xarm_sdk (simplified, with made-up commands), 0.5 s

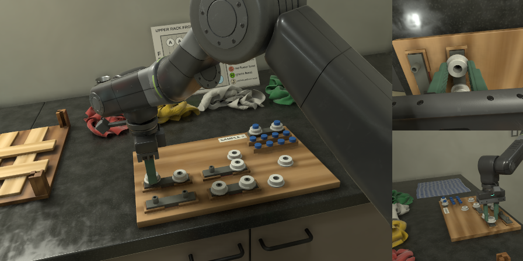R 539 480 917, 0 0 -100, 97 23 0, 32. Base. Camera -99 319 1375, 88 6 -48, 3 -100 -8
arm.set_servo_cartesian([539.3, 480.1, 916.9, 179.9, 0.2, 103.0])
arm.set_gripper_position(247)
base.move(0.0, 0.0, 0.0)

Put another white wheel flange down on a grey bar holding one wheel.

arm.set_servo_cartesian([539.8, 480.1, 908.0, 179.9, 0.1, 103.0])
arm.set_gripper_position(355)
